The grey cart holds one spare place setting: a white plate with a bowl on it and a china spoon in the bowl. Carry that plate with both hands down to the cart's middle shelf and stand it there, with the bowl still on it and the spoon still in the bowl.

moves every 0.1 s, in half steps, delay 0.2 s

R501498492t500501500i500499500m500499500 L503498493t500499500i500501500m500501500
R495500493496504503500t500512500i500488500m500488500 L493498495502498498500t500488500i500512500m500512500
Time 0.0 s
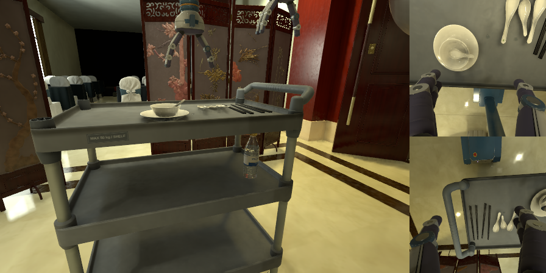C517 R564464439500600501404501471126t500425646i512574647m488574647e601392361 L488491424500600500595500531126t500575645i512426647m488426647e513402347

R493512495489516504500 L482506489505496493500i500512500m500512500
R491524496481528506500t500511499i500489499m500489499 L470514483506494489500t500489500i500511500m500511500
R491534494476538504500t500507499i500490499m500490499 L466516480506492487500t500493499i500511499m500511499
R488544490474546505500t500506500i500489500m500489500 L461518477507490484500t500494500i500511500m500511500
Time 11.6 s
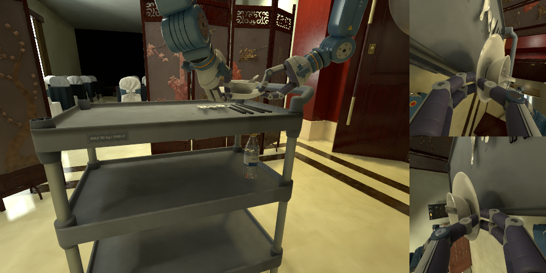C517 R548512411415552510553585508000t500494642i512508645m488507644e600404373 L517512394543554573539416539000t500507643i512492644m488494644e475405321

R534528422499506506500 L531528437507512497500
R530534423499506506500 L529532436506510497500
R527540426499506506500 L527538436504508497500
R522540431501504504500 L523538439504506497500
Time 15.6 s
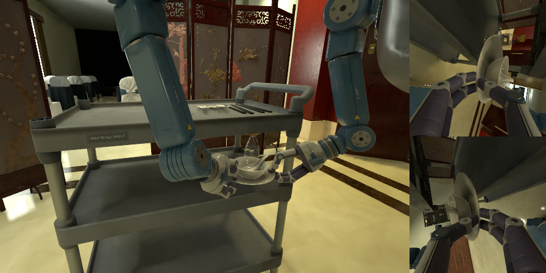C517 R551571388416552515552585498000t500494642i512508645m488507644e592460383 L519571374549555567539417540000t500507643i512492644m488494644e473459338

R450538548502502498500 L455538555499502504500
R452534548502504498500 L457534555
R452534546500504498500 L455536555498504502500
R451534544499504496500 L455536553498504502500
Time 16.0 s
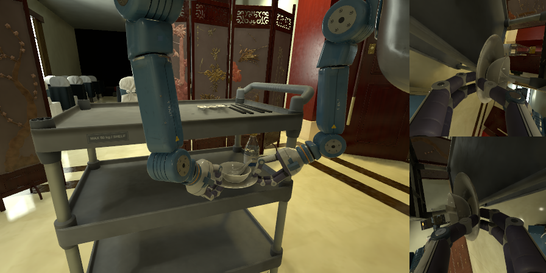C517 R542580399417554515554584498000t500494642i512508645m488507644e592466383 L509580385549557566541418541000t500507643i512492644m488494644e477464343

R451534544499504496500 L455534553498504502500
R451532544501504496500 L457534553499504504500
R453532543499504494500 L457534553499504504500
R454532539499504494500 L459536550499504504500
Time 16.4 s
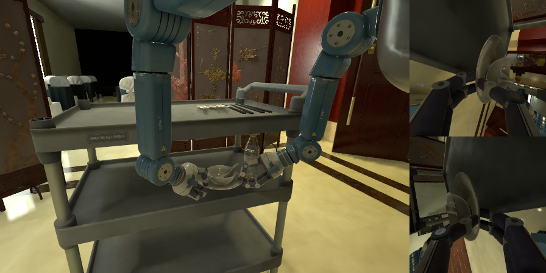C517 R532588409419556517556583495000t500494642i512508645m488507644e592474383 L499588396550559563542419541000t500507643i512492644m488494644e480472345

R458534536499504494500 L464536545498504502500
R465532529499502494500 L468536538498502502500
R477526519501502496500 L479530528498502502500
R487518508502502498500 L491522516
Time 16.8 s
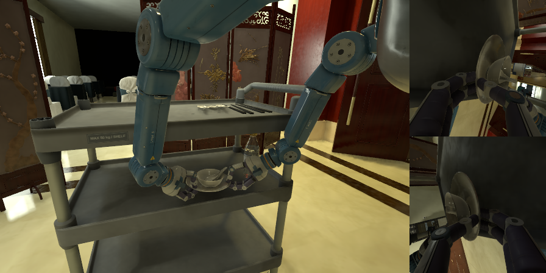C517 R523597418422560518560580493000t500494642i512508645m488507644e593485380 L490597407551561561545421541000t500507643i512492644m488494644e484484345

R493512497500502498500 L497514507
R499506492 L500510500500500502500
R502500489 L503506495
R504496487 L507500495
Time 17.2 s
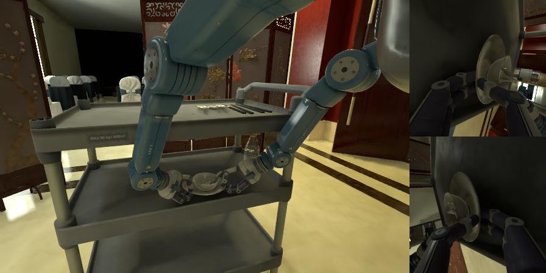C517 R520603422424562518562578492000t500494642i512509645m488507644e595496377 L486603411551562560546421542000t500507643i512492644m488494644e487496343

hold
R507488482 L509492492
hold
hold
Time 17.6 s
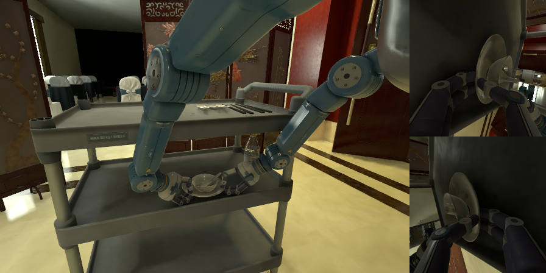C517 R520604423424562519562578492000t500494642i512508645m488507644e596500376 L486604411551562560546422542000t500507643i512492644m488494644e488499341

Rt500521487i500477487m500481490 Lt500477486i500523487m500519489
Rt500511495i500488495m500491496 L509490492t500488495i500512495m500510496
Rt500499500i500500501m500501500 Lt500501500i500500501m500500501
R507486482t500498500i500502500m500502500 L507488493t500502500i500498500m500498500
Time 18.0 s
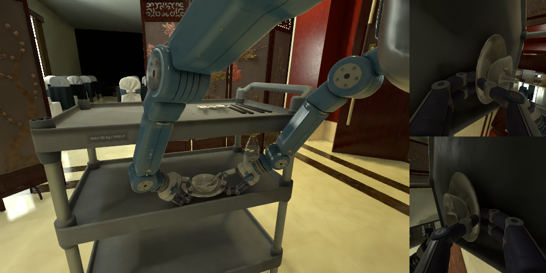C517 R520604423424562519562578492000t500494642i512508645m488507644e596500376 L486604411551562560546422542000t500507643i512492644m488494644e489499341

R509484484t500498500i500502500m500503500 L507488493t500503499i500498499m500498499
R511484484m500502500 L502488491i500499499
R514484485 L498486488t500501500
R514482485500500502500 L495484487502500500500
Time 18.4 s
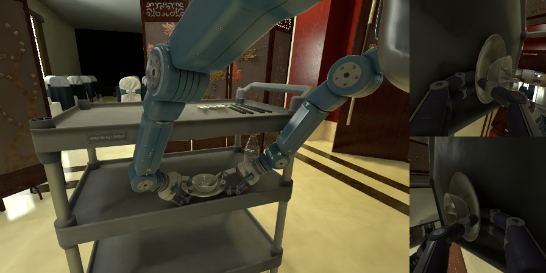C517 R520604423424562519562578492001t500492643i512511646m488509645e596499376 L486604411551562560546422542002t500510643i512489645m488492645e488499341

R511482484503502506500i500500499 L497486486504498497500
R511482482503504507500 L497484486506496497500
R511480482502506512500m500499499 L495476485507496495500
R511468484502504512500i500499499 L493466485507496495500t500502501i500499501m500497501
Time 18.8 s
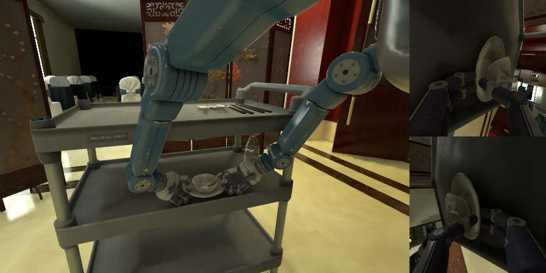C517 R521603423423560520560579492003t500491643i512512646m488511645e596497377 L485603410551560561545420541003t500510643i512489645m488491644e487499341

R514456485504502511500 L494458481506498497500t500504502i500498501m500495502
R518454476504498509500t500497501i500501501m500502501 L502458469504498499500t500505502i500497501
R523460457t500495502i500502502m500504502 L510464453i500498501
R530470442501496504500t500494502i500503502m500504502 L517472440502500498500i500498501m500498501
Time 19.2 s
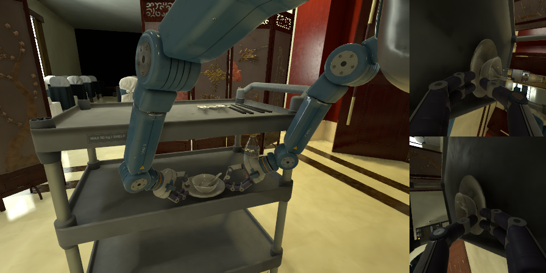C517 R523597422419554524554584493002t500491643i512511645m488510644e596492379 L483597408551556565542418538008t500513644i512487646m488488645e484494341

R530482433501496504500m500503501 L520482431
R530494431501496504500t500497501 L522492431
R530500433501496504500t500497501i500502500m500502501 L520496433t500502500i500498500m500498500
R529502438501496504500t500486500i500514500m500514500 L519498439t500514500i500487500m500486500
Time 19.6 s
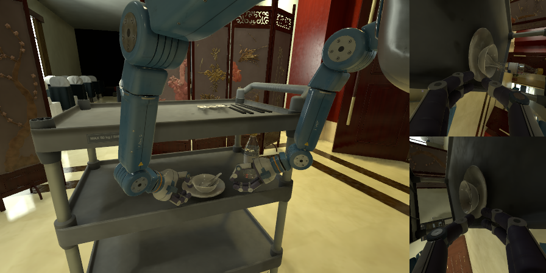C517 R529593411418552523552585495011t500486645i512514647m488514646e593483381 L486592397551555566541417538012t500515645i512485646m488486646e479483341

R526502442498496502500t500481500i500519500m500519500 L520498441t500519500i500482500m500482500
R524502445498496502500t500484500i500516500 L518498444m500484500
R521500449500496502500 L515498448t500508500
R515500463 L511498463
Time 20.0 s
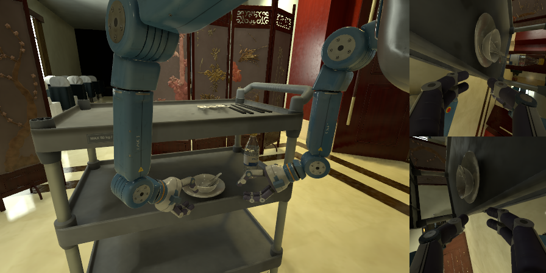C517 R535594399416550521551586496038t500471645i512527647m488527647e593483381 L490593385551555566541417538039t500529645i512473647m488473647e475480338

R509498480 L507498480
hold
hold
hold
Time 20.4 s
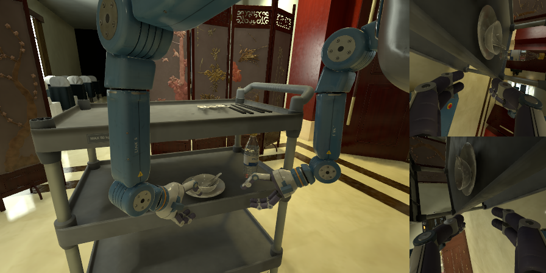C517 R538594393416550520550586497049t500466645i512533647m488533646e592483380 L492593379551555566541417538049t500534645i512467647m488467647e473480336

hold
hold
R499498496
hold
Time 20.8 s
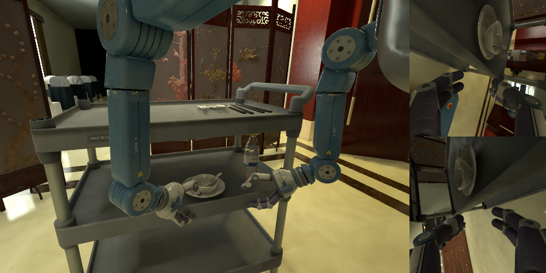C517 R538594393416550520550586497050t500466645i512533647m488533646e592483381 L492593379552555566541417538050t500534645i512467647m488467647e473480336

hold
hold
hold
hold
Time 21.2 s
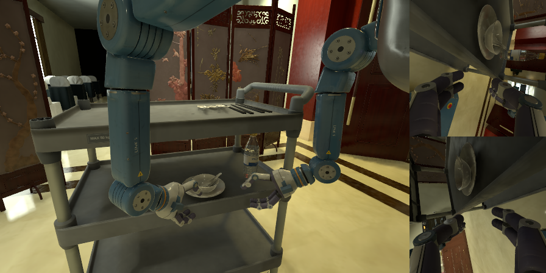C517 R538594393416550520550586497050t500466645i512533647m488533646e592484380 L492593379552555566541417538050t500534645i512467647m488467647e473480336

hold
hold
hold
hold
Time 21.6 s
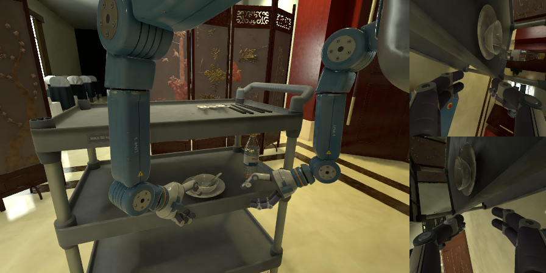C517 R538594393416550520550586497050t500466645i512533647m488533646e592484380 L492593379552555566541417538050t500534645i512467647m488467647e473480336

hold
hold
hold
hold
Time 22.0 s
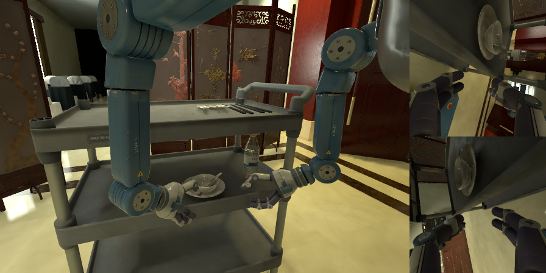C517 R538594393416550520550586497050t500466645i512533647m488533646e592484380 L492593379552555566541417538050t500534645i512467647m488467647e473480336

done
